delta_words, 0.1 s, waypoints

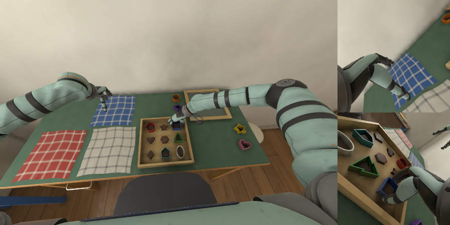R 47 589 339, -1 100 0, -100 -1 -8, 42, tips 13 10 105, 18 64 105, 3 65 106. L -291 425 372, 0 100 0, 9 0 -100, 81, tips 13 10 103, 18 -89 104, 3 -90 105. Base. Head -5 50. Camera 1422, 1 81 59, 100 -1 0

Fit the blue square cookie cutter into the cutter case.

R right 0 ccw 1 open 5t500497500i500503500m500503500 L right 0 tipaway 0 B500500500 E497497
